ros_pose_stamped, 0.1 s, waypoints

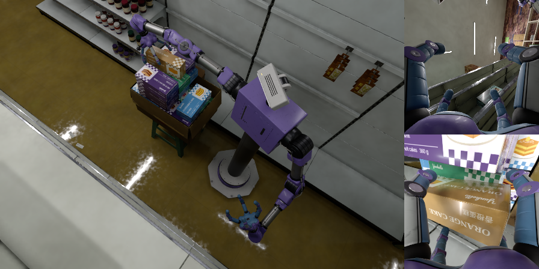R 161 -903 1088, -16 41 -90, -43 -85 -31, 192, tips 0 -106 179, 106 0 180, 0 106 180, -106 0 179. L 430 292 1024, 2 -68 73, -55 -62 -56, 153, tips 0 86 179, 86 0 179, 0 -86 179, -86 0 179. Camera 803 264 2510, -31 -29 -91, -76 65 5
right_pose: {position: {x: 0.1609, y: -0.9027, z: 1.0878}, orientation: {x: -0.954, y: 0.199, z: 0.123, w: 0.188}}
right_gripper: {position: 0.1920}
right_thumb: {thumb_x: 0.0000, thumb_y: -0.1059, thumb_z: 0.1793}
right_index: {index_x: 0.1057, index_y: 0.0000, index_z: 0.1797}
right_middle: {middle_x: -0.0002, middle_y: 0.1057, middle_z: 0.1797}
right_ring: {ring_x: -0.1059, ring_y: -0.0001, ring_z: 0.1794}
left_pose: {position: {x: 0.4300, y: 0.2920, z: 1.0239}, orientation: {x: 0.112, y: -0.347, z: 0.893, w: 0.263}}
left_gripper: {position: 0.1526}
left_thumb: {thumb_x: 0.0000, thumb_y: 0.0860, thumb_z: 0.1791}
left_index: {index_x: 0.0862, index_y: -0.0002, index_z: 0.1790}
left_middle: {middle_x: -0.0002, middle_y: -0.0862, middle_z: 0.1787}
left_ring: {ring_x: -0.0860, ring_y: 0.0000, ring_z: 0.1789}

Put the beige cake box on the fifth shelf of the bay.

right_pose: {position: {x: 0.1609, y: -0.9030, z: 1.0880}, orientation: {x: -0.954, y: 0.200, z: 0.122, w: 0.187}}
right_gripper: {position: 0.1734}
right_thumb: {thumb_x: 0.0000, thumb_y: -0.0963, thumb_z: 0.1792}
right_index: {index_x: 0.0954, index_y: 0.0000, index_z: 0.1790}
right_middle: {middle_x: -0.0002, middle_y: 0.0956, middle_z: 0.1787}
right_ring: {ring_x: -0.0952, ring_y: -0.0001, ring_z: 0.1788}
left_pose: {position: {x: 0.4302, y: 0.2919, z: 1.0239}, orientation: {x: 0.110, y: -0.352, z: 0.892, w: 0.263}}
left_gripper: {position: 0.1519}
left_index: {index_x: 0.0871, index_y: 0.0002, index_z: 0.1789}
left_middle: {middle_x: -0.0002, middle_y: -0.0861, middle_z: 0.1788}
left_ring: {ring_x: -0.0858, ring_y: 0.0001, ring_z: 0.1790}
